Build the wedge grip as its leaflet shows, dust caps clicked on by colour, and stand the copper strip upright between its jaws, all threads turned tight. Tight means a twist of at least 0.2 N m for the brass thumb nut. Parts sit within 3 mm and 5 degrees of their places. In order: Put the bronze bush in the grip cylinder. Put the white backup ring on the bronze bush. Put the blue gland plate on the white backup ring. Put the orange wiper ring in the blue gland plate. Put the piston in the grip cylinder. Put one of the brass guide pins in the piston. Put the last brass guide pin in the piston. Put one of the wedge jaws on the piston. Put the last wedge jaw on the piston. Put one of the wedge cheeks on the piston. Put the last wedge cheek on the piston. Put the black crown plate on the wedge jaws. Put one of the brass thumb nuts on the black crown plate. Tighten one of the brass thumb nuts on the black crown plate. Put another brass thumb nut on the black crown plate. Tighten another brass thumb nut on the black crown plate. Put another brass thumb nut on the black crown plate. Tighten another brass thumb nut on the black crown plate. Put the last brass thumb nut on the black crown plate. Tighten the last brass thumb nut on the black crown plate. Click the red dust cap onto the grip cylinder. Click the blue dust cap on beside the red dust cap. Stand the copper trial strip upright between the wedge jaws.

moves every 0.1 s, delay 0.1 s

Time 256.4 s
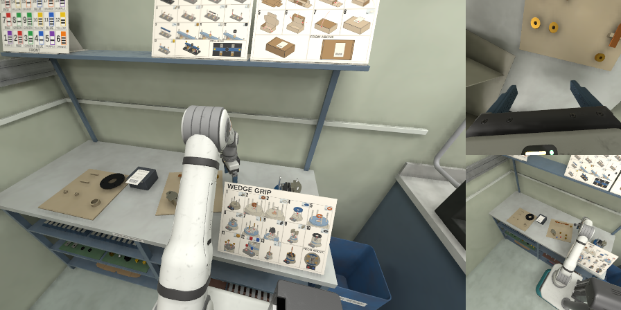C536 R492659420501600500461500592102e484548344 E423536

R435506494500487501500
R435506492500487500500
R435507491500488500500
R435507490500488501500
R435507490499487501500
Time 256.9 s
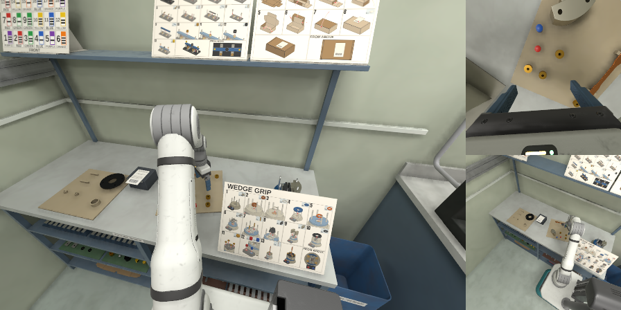C536 R454663415501600500439500579102e464547343 E423536

R436507490499486500500
R437508491500486500500
R445513492500489501500
R456518493500492501500
R473521496
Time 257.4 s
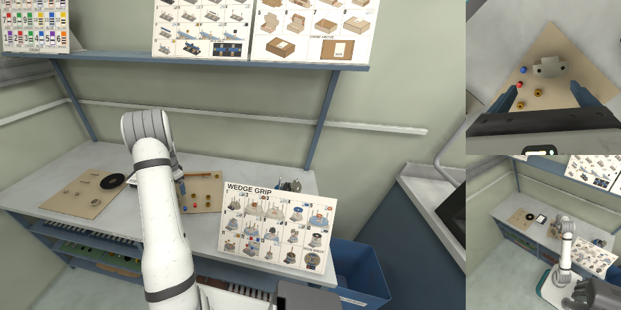C536 R426668411501600500424501565102e451550343 E423536

R487518498500498501500
R497511499
hold
R500500500
hold
R500500500
